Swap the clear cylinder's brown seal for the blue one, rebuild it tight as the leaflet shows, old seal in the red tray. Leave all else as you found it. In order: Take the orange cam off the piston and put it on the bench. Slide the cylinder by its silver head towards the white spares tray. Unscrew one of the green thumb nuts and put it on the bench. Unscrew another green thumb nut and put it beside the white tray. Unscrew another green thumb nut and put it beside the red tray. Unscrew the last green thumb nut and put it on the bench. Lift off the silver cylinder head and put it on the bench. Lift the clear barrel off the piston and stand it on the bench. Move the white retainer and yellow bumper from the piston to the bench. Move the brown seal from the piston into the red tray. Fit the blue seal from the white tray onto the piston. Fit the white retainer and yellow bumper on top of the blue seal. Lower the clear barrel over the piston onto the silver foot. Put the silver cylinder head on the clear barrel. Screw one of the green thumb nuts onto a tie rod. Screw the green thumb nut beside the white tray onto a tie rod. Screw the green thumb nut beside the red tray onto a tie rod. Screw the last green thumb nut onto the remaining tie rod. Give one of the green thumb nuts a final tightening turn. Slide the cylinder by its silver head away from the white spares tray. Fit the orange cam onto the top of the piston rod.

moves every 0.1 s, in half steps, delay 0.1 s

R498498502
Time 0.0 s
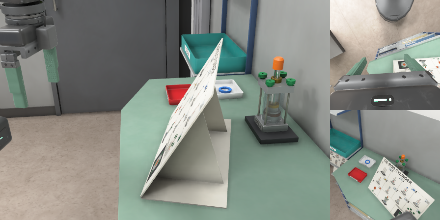C526 R441566402500600500518500598110e372472453

R498492502
R500484500
R498478500
R498476502
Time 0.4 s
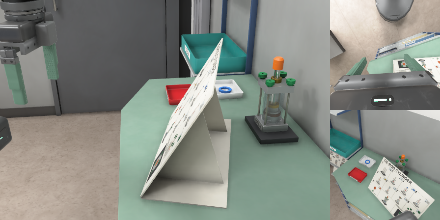C526 R441564402500600500518500598110e371472453

R498482502
hold
hold
hold
B503501501
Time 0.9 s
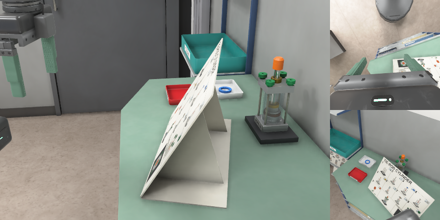C526 R440562402500600500518500598110e370471454

B511504505
B523509510
B534513515
B544517519
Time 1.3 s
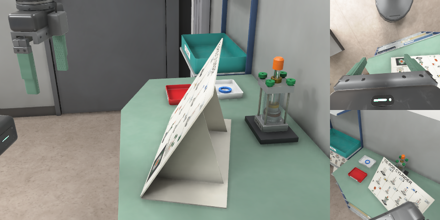C526 R448561405500600500516500599110e375471455

B551519522
B556522524
B559523526
B561524526
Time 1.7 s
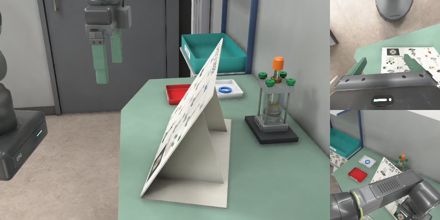C526 R476562418500600500509500600110e399471462

B560523526
B556522524
B549519522
B542516518
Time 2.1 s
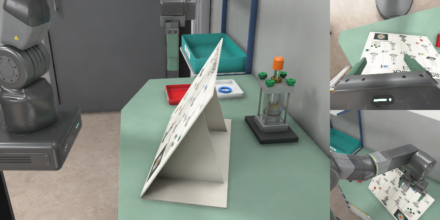C526 R507562435500600500502500600110e426471473

B533512514
B522508510
B511504505
hold
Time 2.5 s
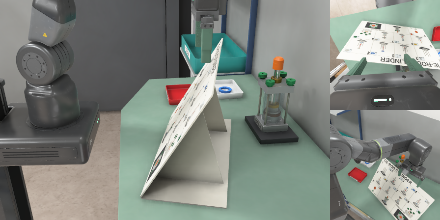C526 R521562444500600500498500600110e441471480

hold
hold
hold
hold
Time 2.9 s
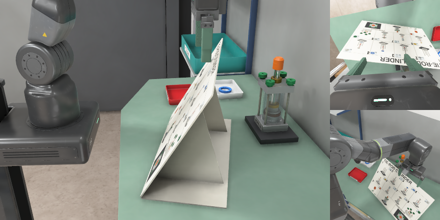C526 R521562444500600500498500600110e442471480

hold
R507492509500500500460
R522484519500500500460
R548484536500500500460
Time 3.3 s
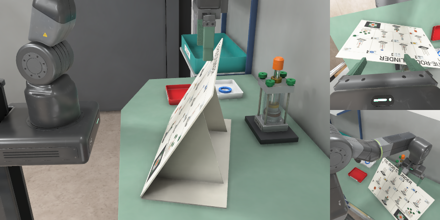C526 R522560445500600500498500600110e442471481

R572488553
R589494565500500500460
R595498569500500500460
R597504570
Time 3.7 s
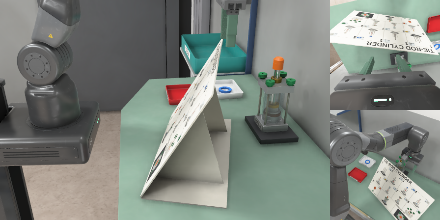C526 R539558457499600500498500600053e452474482

R595508569
R595512569
R593514569
R587522565
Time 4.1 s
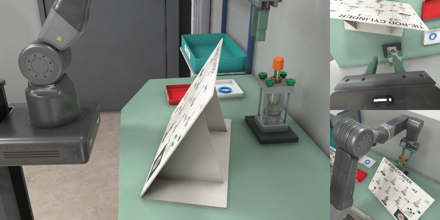C526 R560561472499600500498500600042e469482487

R576526557
R552528538
R526524519
R507512507
